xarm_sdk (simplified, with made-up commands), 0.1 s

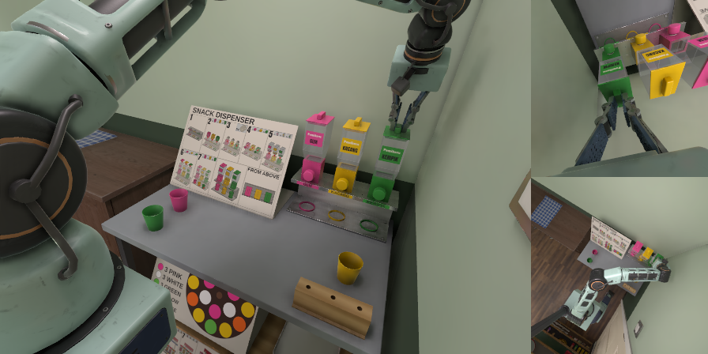R 683 -292 334, 52 -1 -86, 0 100 -1, 13. Base. Camera -32 -270 506, 80 37 -48, 45 -89 5
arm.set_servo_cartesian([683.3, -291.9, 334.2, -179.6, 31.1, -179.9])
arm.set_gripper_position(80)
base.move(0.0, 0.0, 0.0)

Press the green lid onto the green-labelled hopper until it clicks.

arm.set_servo_cartesian([684.2, -291.4, 320.2, -180.0, 30.7, -180.1])
arm.set_gripper_position(0)
